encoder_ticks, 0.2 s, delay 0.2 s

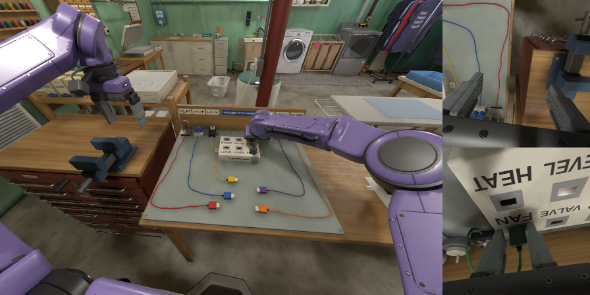R joints 119 6 45 70 -64 -50 69, 700 -44 62, 57 5 -82, -9 100 0, 33. L joints 153 57 52 89 68 138 154, 462 362 276, 0 0 -100, 0 100 0, 94. Torso joints 663. Base. Camera 131 14 525, 72 12 -69, 17 -99 0
3401,2117,2564,2847,1323,1481,2837,33,3784,2694,2635,3061,2823,3614,3796,94,663,0,0,2048

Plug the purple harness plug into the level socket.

3484,2158,2572,2948,1354,1449,2877,33,3784,2695,2636,3063,2823,3614,3797,94,663,0,0,2048
